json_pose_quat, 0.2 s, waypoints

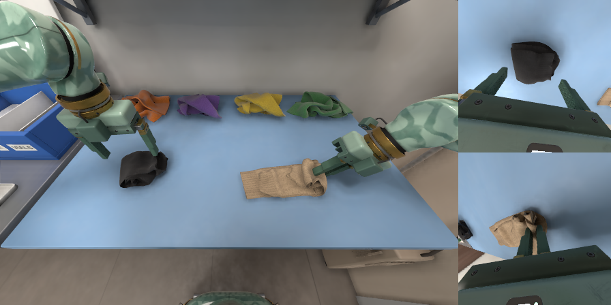R 459 -241 824, 7 50 -86, -10 -86 -50, 10. L 475 236 890, 0 -1 -100, 8 -100 1, 105. Base. Head 0 50. Camera 241 0 1166, 64 0 -77, 0 -100 0
{"right": {"position": [0.459, -0.241, 0.824], "rotation": [0.260, -0.964, 0.057, -0.022], "gripper": 0.010}, "left": {"position": [0.475, 0.236, 0.890], "rotation": [0.005, 0.999, 0.038, 0.000], "gripper": 0.105}, "base": [0.000, 0.000, 0.000], "head": [-0.001, 0.873]}

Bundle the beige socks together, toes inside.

{"right": {"position": [0.460, -0.241, 0.823], "rotation": [0.261, -0.964, 0.057, -0.021], "gripper": 0.005}}
